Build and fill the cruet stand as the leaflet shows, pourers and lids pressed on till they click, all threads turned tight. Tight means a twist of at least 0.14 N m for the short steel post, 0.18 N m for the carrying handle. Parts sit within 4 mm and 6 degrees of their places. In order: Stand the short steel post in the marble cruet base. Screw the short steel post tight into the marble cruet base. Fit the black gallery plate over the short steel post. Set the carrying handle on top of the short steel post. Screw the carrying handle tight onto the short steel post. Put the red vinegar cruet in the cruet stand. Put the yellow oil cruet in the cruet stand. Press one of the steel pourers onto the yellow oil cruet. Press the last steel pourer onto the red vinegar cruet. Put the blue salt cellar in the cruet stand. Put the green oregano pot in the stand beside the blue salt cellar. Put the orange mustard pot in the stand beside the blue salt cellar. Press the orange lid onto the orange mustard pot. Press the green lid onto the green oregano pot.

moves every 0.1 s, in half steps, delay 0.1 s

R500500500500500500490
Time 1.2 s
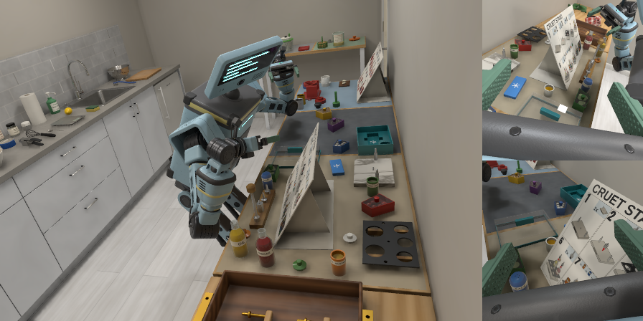C527 R501634552567525570574472438110e434692517 L534615675503519402400501497110e538678753

R512500491498500504500
R531500474496502510479
R546502458495510516500
R551506450493518518493
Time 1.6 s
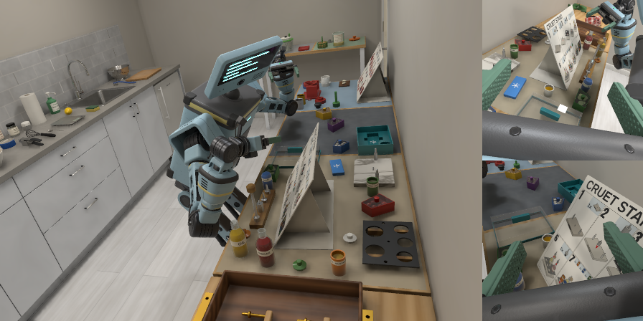C527 R506634547568531567574476437088e434686513 L534615675503519402400501497110e538678753

R547508450493526518500
R538508454493534518494
R530510457495536516500
R526510459497536514493
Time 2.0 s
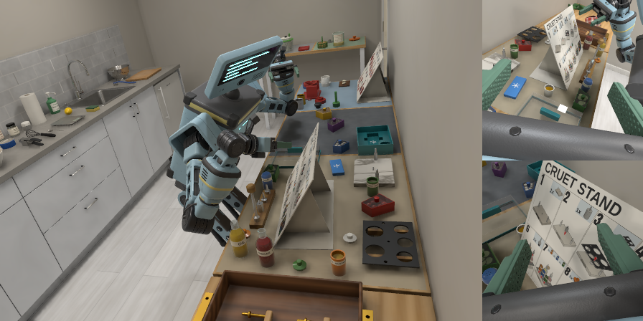C527 R515635537576543549561481423075e431677508 L534615675503519402400501497110e538678753

R522512461497536514500
R518512461497538516496e487472489
R516514463499538514500e486472491
R512514463499536514500
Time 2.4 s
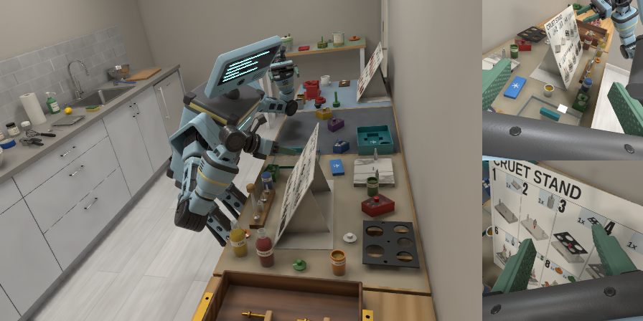C527 R519638529581552527539486409064e428671506 L534615675503519402400501497110e538678753

R508516462501534514500
R506516462501536514500
R504518462501536514500
R500518464501536514500
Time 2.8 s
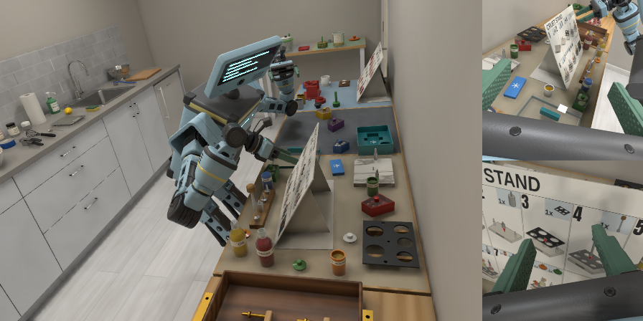C527 R521642521580560507515490402064e424664504 L534615675503519402400501497110e538678753

R496520466503534512500
R494520466505534512500
R490522465505534512500
R486522467505536512500
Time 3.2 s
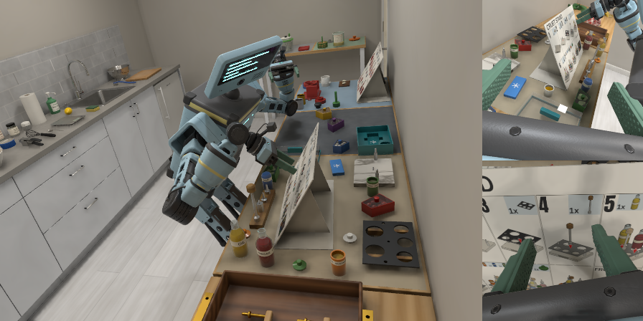C527 R519646513573567489491494401064e422659503 L534615675503519402400501497110e538678753

R484524469507536512500
R481524471507534510500
R477526473507534510500
R473528475507534510500
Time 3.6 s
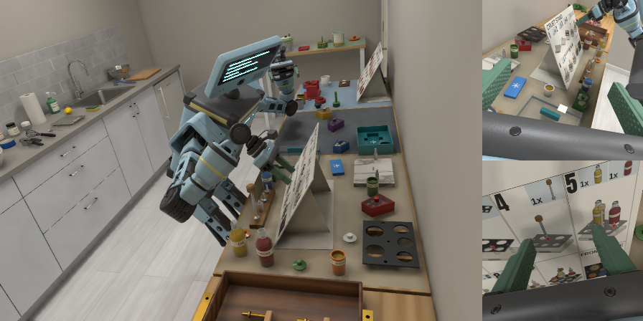C527 R515651507563574476465498406064e421656503 L534615675503519402400501497110e538678753

R471526475506534506500
R469526474504534504500e480494503
R471524479502528502500
R477520485502522502500
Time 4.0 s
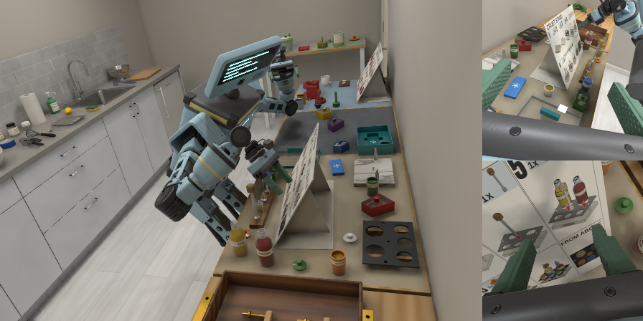C527 R509657502553577465444500417064e416655503 L534615675503519402400501497110e538678753

R484512491500514502500
hold
R498502498
hold
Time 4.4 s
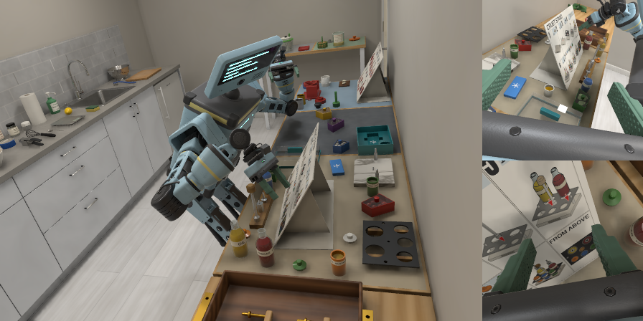C527 R507659501550577461439500421064e415654504 L534615675503519402400501497110e538678753

hold
hold
R500492502e496486500 L500494500
R500476502500500498500e488464501 L498478502e487476515
R498458500e488446501 L496460502500500498500e479456523
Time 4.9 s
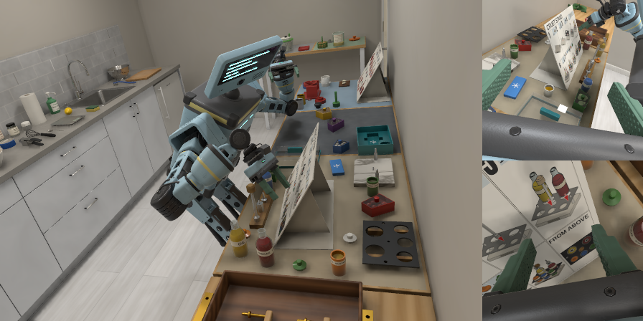C527 R507657501550577461439500421064e414651504 L534614675503519402400501497110e537676754

R498448500e494444502 L496450502e479446521
R500444500e502450502 L498446500e481444517
R502452500500500500500e504458502 L502452500e481448513
R502464500e498460504 L502464500e480462505
